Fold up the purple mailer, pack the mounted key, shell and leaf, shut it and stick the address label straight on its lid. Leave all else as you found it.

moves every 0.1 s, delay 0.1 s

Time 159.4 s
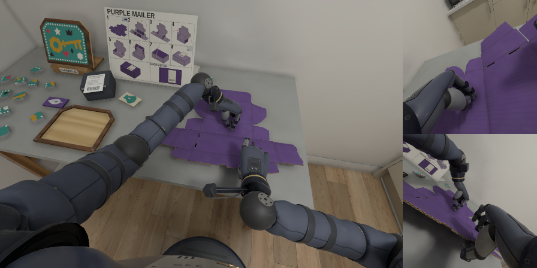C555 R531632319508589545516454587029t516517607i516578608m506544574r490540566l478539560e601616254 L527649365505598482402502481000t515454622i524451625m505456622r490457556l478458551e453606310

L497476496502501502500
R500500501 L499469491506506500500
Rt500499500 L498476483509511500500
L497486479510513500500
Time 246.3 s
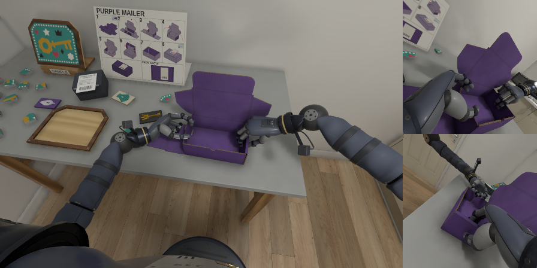C555 R537640338474596506406474520011t515535623i523561625m506561625r490543557l478541552e615591268 L487633349597519482480510402042t515482624i524425625m506425625r490460566l479461560e413628258

R496503501497500487500t500498500i500502500m499502500r500500501l500499501
R496503501496500485500t500498500i500503500m500503500
R498506501497500487500
R500513501 Lt496500499
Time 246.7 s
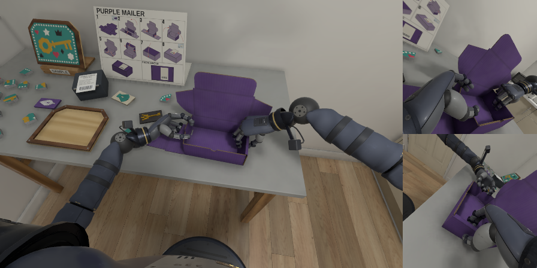C555 R537641338493600501402493520018t515530624i523564625m505564625r490543558l478541553e613587273 L487633349597519482480510402042t515482624i524425625m506425625r490460566l479461560e413628258

R501515500t500502499
R502512499499501499500
R502509499498500497500t501510498i500496499m501496499r500497509l501498506e499496504
R501504499496500492500t502523493i499489497m500490496r500497507l501499504e496491510 Lt497502500
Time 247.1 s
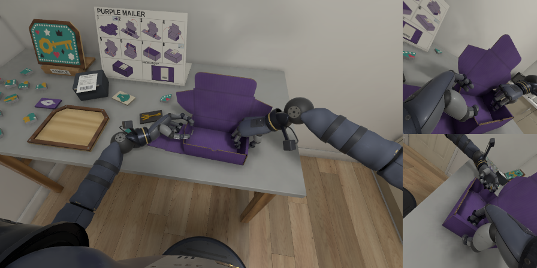C555 R537643339497600502402497520020t515530623i523564625m506564625r490544556l478541553e612587276 L487633349597519482480510402041t515480624i524425625m506424625r490460566l479461560e414628258

R500500500496500488500t504534486i498483494m500484493r500498504l501500501e493490514 Lt497502501
R499497500495500487500r500501500 Lt497502501
R499495500496500489500t503531486m499483493r500501498l501501498
Rt503527488i499487495m499487494r500501498l501501498
